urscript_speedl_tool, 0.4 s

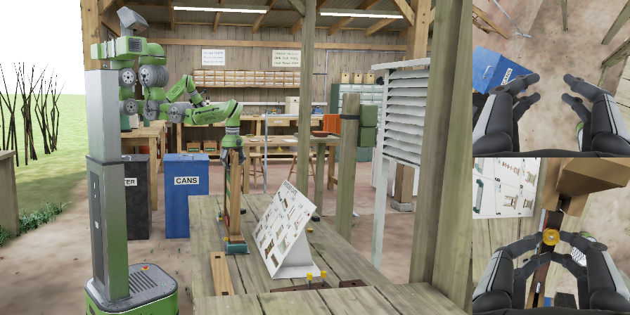R -14 337 1619, 0 100 0, -93 0 -38, 20, tips 18 -18 146, 18 18 146, -18 5 141, -18 -5 141. L -229 156 2643, 37 82 44, 48 23 -85, 37, tips 18 27 147, 18 -26 146, -18 -26 146, -18 26 146. Base. Camera 1364, 0 18 98, 100 -1 0

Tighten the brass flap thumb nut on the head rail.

speedl(in_tool([0.011, -0.032, -0.001, -0.02, 0.00, 1.83]), a=5) # right
rq_move(241) # right
set_thumb([0.000, -0.033, 0.017]) # right
set_index([0.000, 0.047, 0.024]) # right
set_middle([0.000, 0.047, 0.022]) # right
set_ring([0.000, -0.047, 0.022]) # right
speedl(in_tool([0.000, 0.000, 0.000, 0.00, 0.00, 0.00]), a=5) # left
rq_move(181) # left
set_thumb([0.000, 0.000, 0.000]) # left
set_index([0.000, 0.000, 0.000]) # left
set_middle([0.000, 0.000, 0.000]) # left
set_ring([0.000, 0.000, 0.000]) # left
set_base([0.000, 0.000, 0.000])
